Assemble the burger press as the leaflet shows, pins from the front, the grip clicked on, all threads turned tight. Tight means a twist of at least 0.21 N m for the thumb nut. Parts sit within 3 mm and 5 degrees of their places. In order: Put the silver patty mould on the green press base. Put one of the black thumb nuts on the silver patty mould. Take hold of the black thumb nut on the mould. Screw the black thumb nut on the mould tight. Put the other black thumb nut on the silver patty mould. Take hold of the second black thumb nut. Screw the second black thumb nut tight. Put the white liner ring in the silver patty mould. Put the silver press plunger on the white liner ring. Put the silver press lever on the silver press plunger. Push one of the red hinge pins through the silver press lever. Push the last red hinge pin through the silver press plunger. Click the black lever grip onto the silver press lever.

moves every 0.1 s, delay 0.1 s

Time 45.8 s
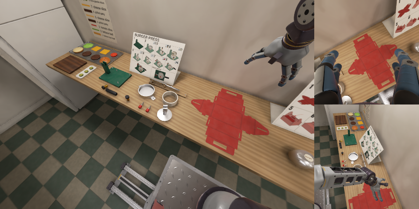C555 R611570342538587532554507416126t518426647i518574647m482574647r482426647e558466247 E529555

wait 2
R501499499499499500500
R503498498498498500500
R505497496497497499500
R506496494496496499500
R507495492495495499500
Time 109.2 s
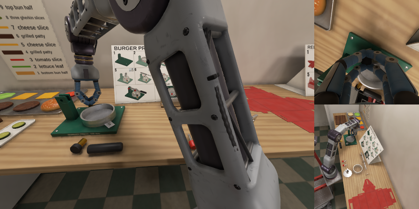C531 R425558354488598486589517541000t519495646i518504644m482505646r482495646e500486296 E479531

R500499499491557490500
R500499499491556490500i500469480m500467476r500534475
R500499500491553491500
R499499500493534495500
R499499500495514499500i500469481r500534475
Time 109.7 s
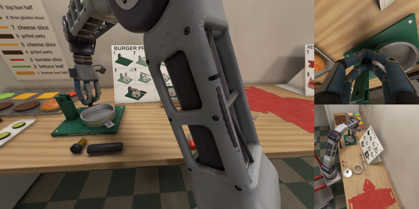C531 R426558354489599487585502448000t519495645i518504643m482505646r482494647e500486296 E479531

Rt500517490i500478488m500476484r500525483
Rt500502498i500496499m500494495r500507495
R500499500497499501500t500492501i500509503m500508500r500492499
Rt499491501i500512504m500510500r500490500
Ri500514505m500511501r500490500
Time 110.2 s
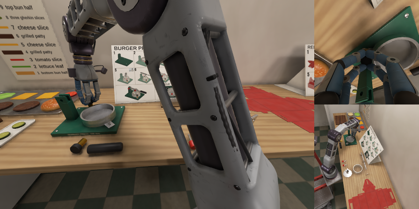C531 R426558353490598486582501443001t519490646i518507644m482509646r482491646e500486296 E479531

Ri500510503m500506501r500493501
R500501500i500503500m500501500r500498500
Ri500498499r500501500
hold
hold
R500500500502477504500
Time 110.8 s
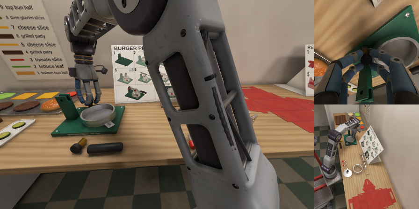C531 R426558354489598484583500444015t518485646i518516647m482516647r482484647e499487297 E479531

R500500500505455507500
R500500500507445509500
R500500500507444509500
R500500500506443509500
R500500500506443509500
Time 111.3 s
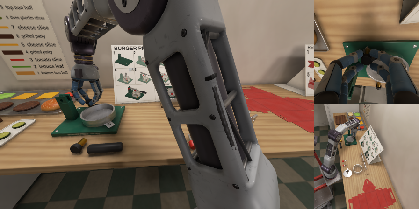C531 R426558354489598484598513512015t518485646i518515647m482516646r482485646e500487297 E479531

R500500500506443510500
R500500500506443510500
R500500500506443509500
R500500500507444509500
R500500500507444509500
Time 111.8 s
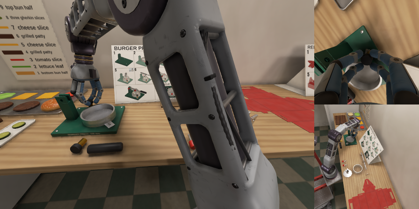C531 R426558354489598484537519591015t518485646i518515647m482516646r482485646e499487297 E479531

R500500500506443509500
R500500500506443509500
R500500500506443510500
R500500500506443510500
R500500500506444509500
